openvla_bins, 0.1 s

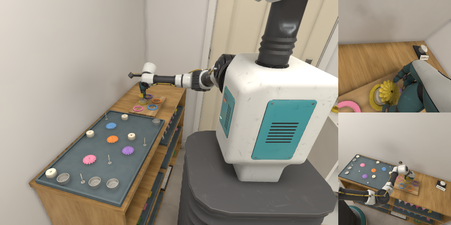R -171 -122 1271, -4 85 53, -35 -51 79, 35, tips 15 11 124, 15 79 126, 7 44 66, -10 41 59, -22 40 54. Base. Camera 650, 4 -85 -52

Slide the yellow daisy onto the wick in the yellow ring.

128 133 131 128 128 128 54 128 128 128 128 128 128 128 128 128 128 128 128 128 128 128 128 128 128
